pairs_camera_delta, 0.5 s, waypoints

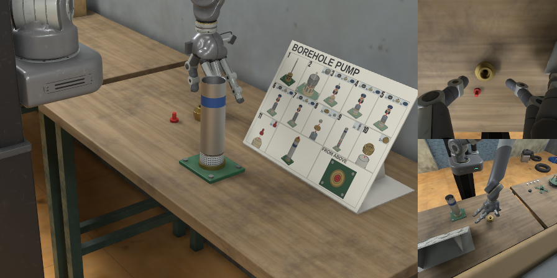R -11 -136 1920, -2 90 43, 56 37 -74, 82, tips 0 -54 176, 30 124 157, 0 51 178, -30 125 157. Base. Camera 806, 2 -90 -44

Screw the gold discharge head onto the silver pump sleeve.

position x=-3 y=+51 z=+29 rotation rx=+0.6 ry=-3.9 rz=-2.2 grip=+1 thumb thumb_x=+0 thumb_y=+0 thumb_z=+0 index index_x=+0 index_y=+0 index_z=+0 middle middle_x=+0 middle_y=+0 middle_z=+0 ring ring_x=+0 ring_y=+0 ring_z=+0 | base forward=+0 left=+0 turn_left=+0.0
